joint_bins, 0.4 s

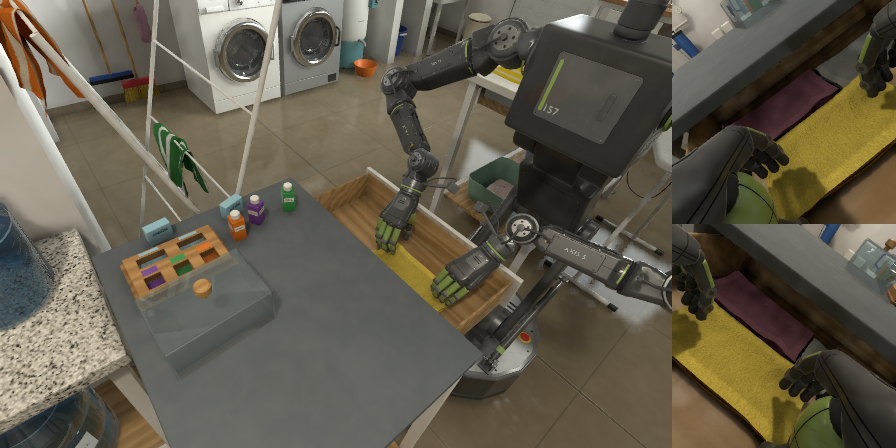R joints 26 55 -70 118 7 -50 73, 382 -161 762, 3 15 -99, 98 17 6, 58, tips 15 10 124, 21 83 125, 4 83 126, -12 84 121, -28 86 110. L joints 38 29 -86 110 1 -69 84, 386 11 761, 4 -15 -99, -98 16 -7, 59, tips 15 -10 124, 21 -84 125, 4 -84 126, -13 -83 122, -28 -86 109. Torso joints 448. Base. Camera 982 241 1495, -48 -53 -70, -78 62 6

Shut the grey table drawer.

129 128 128 129 130 126 127 155 128 128 128 128 128 128 128 128 128 128 128 128 128 128 128 129 128 129 129 132 126 126 156 128 128 128 128 128 128 128 128 128 128 128 128 128 128 128 128 128 128 128
